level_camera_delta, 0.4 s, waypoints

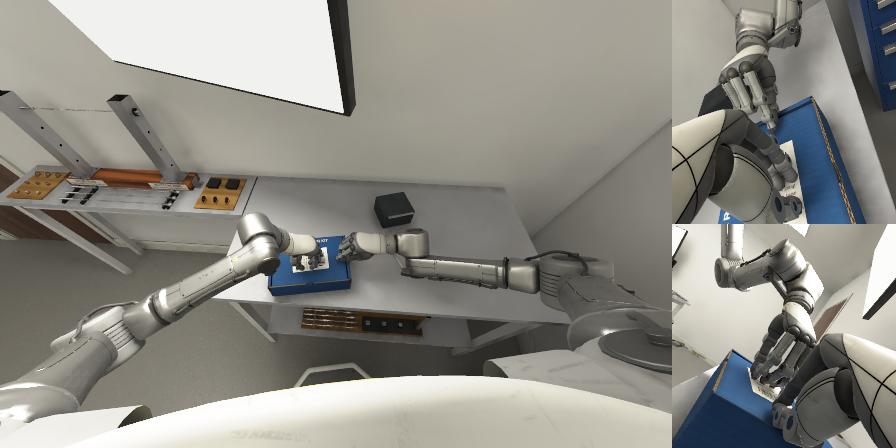R 17 669 369, -67 74 2, -74 -67 3, 0, tips 19 50 129, 19 60 137, 7 48 69, -11 46 62. L -89 664 340, -4 100 -2, -93 -5 -37, 13, tips 16 -34 134, 25 -63 134, 6 -63 134, -11 -68 131. Base. Head -6 53. Camera 1535, 0 80 60, 100 0 0

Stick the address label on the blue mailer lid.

R498510499500499501501t499494501i501492498m500501501r500499500 L529506511502501499507t500500500i501491503m500493503r500499500 B500500500
